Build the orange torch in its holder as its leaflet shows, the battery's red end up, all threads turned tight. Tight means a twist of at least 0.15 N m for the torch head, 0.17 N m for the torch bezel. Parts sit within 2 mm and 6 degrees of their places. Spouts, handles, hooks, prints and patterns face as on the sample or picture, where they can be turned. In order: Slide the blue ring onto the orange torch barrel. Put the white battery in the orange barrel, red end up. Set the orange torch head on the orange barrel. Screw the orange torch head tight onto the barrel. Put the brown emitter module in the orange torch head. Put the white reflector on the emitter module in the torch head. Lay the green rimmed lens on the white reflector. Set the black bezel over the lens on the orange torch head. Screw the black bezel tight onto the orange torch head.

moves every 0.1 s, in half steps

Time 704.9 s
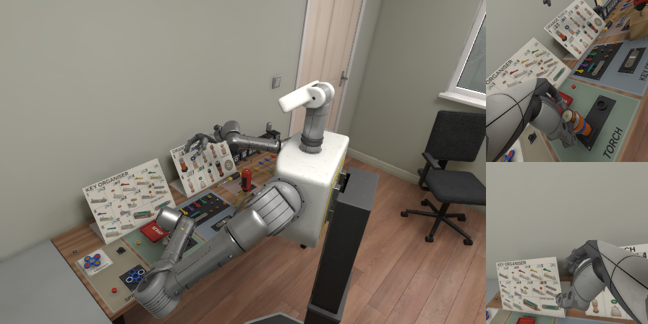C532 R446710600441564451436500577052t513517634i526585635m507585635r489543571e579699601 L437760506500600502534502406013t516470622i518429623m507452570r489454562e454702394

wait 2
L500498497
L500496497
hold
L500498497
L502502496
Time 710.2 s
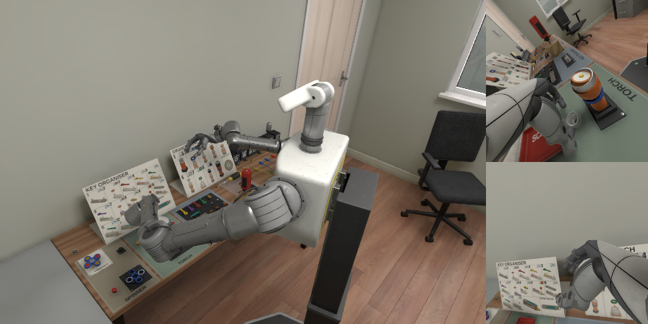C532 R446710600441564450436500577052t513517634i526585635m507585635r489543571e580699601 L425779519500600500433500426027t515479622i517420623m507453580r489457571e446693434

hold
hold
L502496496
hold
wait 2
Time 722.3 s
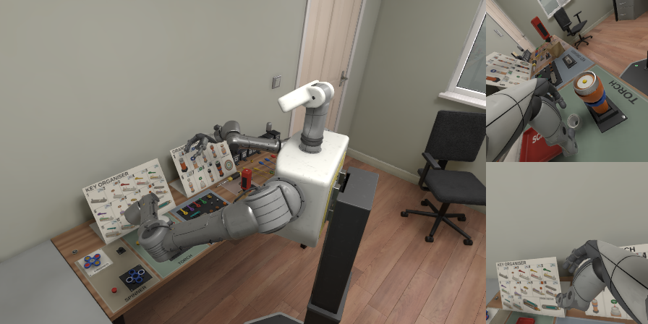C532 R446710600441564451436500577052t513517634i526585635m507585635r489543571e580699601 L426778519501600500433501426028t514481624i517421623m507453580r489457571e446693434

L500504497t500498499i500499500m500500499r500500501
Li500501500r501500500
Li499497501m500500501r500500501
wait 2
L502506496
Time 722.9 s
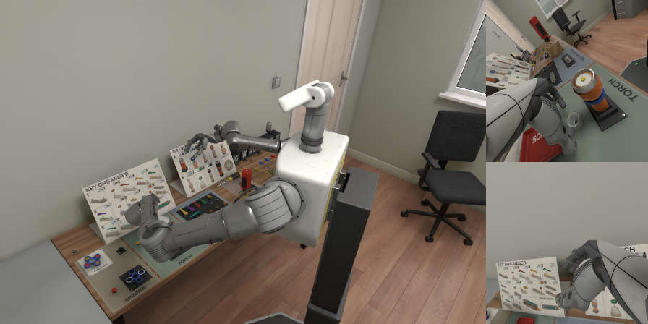C532 R446710600441564451436500577052t513517634i526585635m507585635r489543571e580699601 L425779519500600500432500426026t515479622i516419624m507453580r489457571e447694434

L502512496
L502516496
L502516496
L502514496
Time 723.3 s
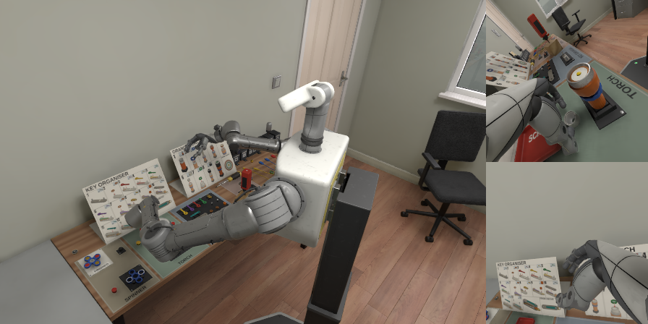C532 R446710600441564451436500577052t513517634i526585635m507585635r489543571e580699601 L425782519500600500432500426027t515479622i516419624m507453580r489457571e448695436

L500512497
L502508499
L503506498
hold
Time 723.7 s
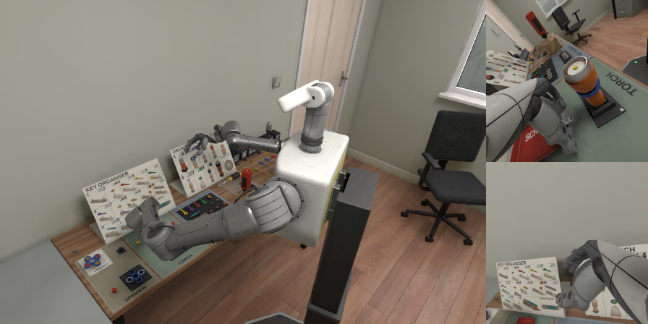C532 R446710600441564451436500577052t513517634i526585635m507585635r489543571e580699601 L425785519500600500432500426027t515479622i516419624m507453580r489457571e449696438

hold
Lt500499500i500502500
Lt501495500i501506500
hold
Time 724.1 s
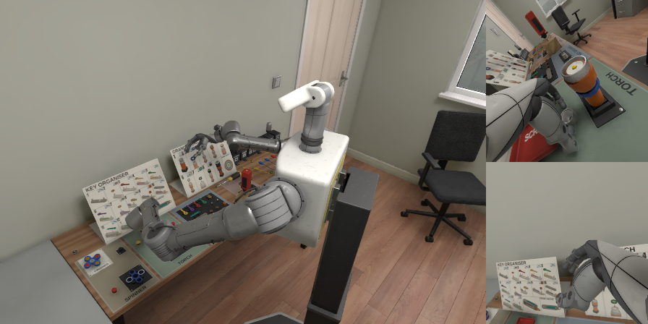C532 R446710600441564451436500577052t513517634i526585635m507585635r489543571e580699601 L425785519500600500432500426022t515476622i517423624m507453580r489457571e449696438

Lt501496500i501506500
Lt501496500i501505500
Lt501496500i501505500
Lt501496500i501506500
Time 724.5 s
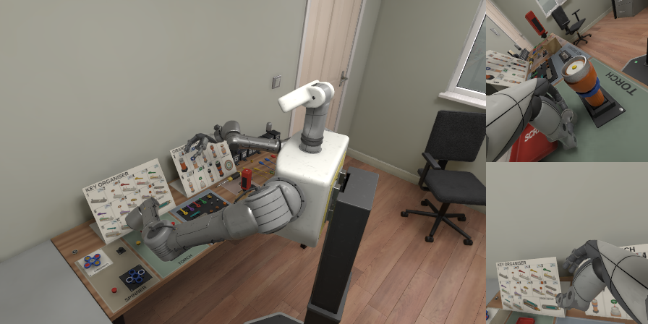C532 R446710600441564451436500577052t513517634i526585635m507585635r489543571e580699601 L425785519500600500432500426015t516472622i518429624m507453580r489457571e449696437

Lt499500500i500501499
Lt500497499i500503498m500500499r500500499
Lt500494498i500506497m500500497r500500497
Lt501492498i501508497m500500496
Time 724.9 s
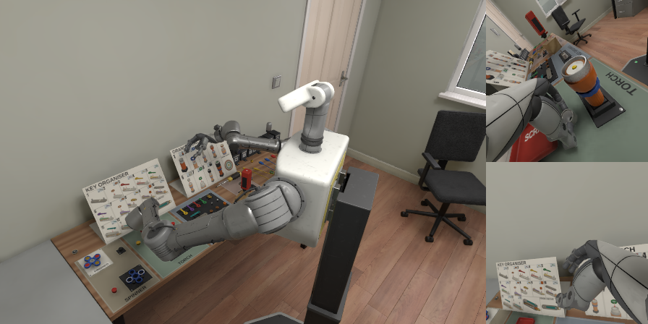C532 R446710600441564451436500577052t513517634i526585635m507585635r489543571e580699601 L425785519500600500432500426013t516471622i518430623m507453578r489457569e449696437

L503492498t500493499r500500497
L503486498t500492499m500500497r500500497
L500480497t500493499m500500497r500500497
L500476497t500493498m500500497r500500497
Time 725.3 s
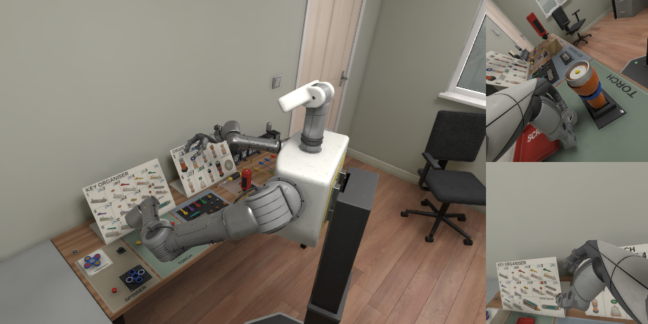C532 R446710600441564450436500577052t513517634i526585635m507585635r489543571e580699601 L425782519500600500432500426013t516471622i518430623m507453574r489457566e448696436

L502472496t500493498m500500497r500499497
L502472496
L503482498t500493498m500500497r500499497
L502492499
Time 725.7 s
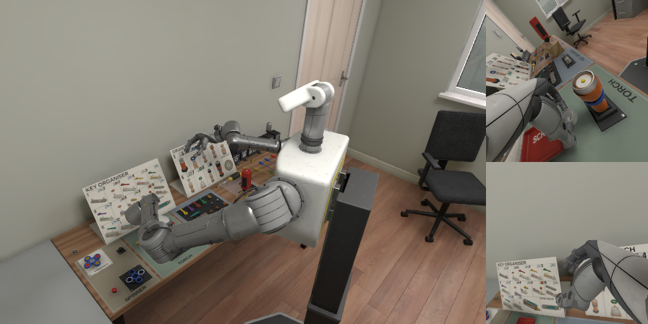C532 R446710600441564450436500577052t513517634i526585635m507585635r489543571e580699601 L426778519500600500432500426013t516471622i518430623m507453571r489455563e447694433

Lt500493498m500499497r500499498
hold
L502494496e497492505
L502484496t500493499m500499499r500499499e492488499
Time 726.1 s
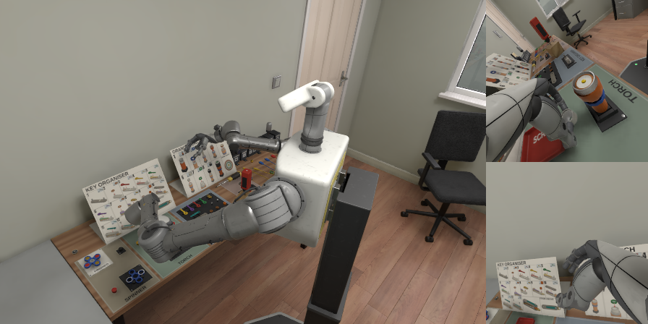C532 R446710600441564451436500577052t513517634i526585635m507585635r489543571e580699601 L425777519500600500432500426013t516471622i518430623m507452568r489454561e446693433

L501470494500496500500t500493499i501507498
L505456493500486500500t500493498
L507442489500474500500t500493498
L512432486500462500500t500493498
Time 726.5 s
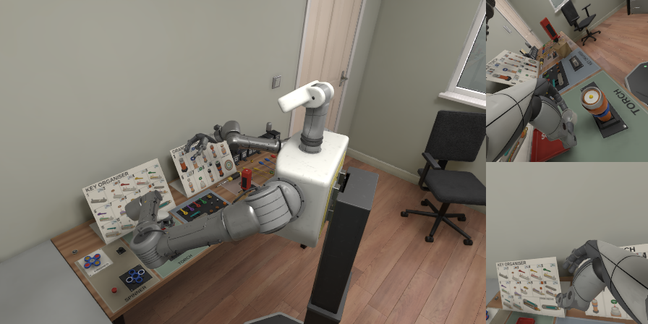C532 R446710600441564450436500576052t513517634i526585635m507585635r489543571e580699601 L426768518500600500443499418014t516471622i518430624m507451567r489454560e443690425

L517426479500450500500t500493498
L527430469500446500500t500493498
L533440461500448500500t500493498
L536460459499458498500t500493498
